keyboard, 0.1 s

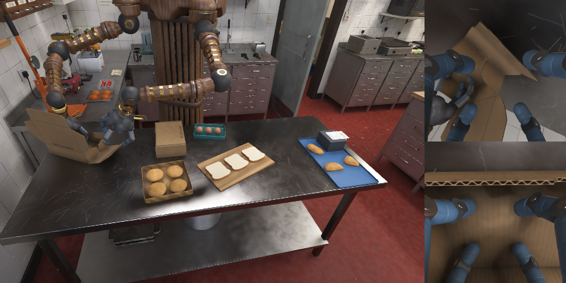R -762 822 1048, 0 100 0, 45 0 -89, 77, tips 0 -48 179, 47 0 179, 2 48 179, -47 0 179. L -468 681 950, -48 86 15, 83 50 -26, 94, tips 0 61 179, 49 0 179, 0 -52 179, -52 0 179. Base. Camera 1723, 2 59 81, 100 -4 0

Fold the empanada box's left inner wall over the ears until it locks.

R> z2 middle -1 0 0 L> x22 thumb 0 -4 0 index -3 0 0 middle 0 4 0 ring 4 0 0
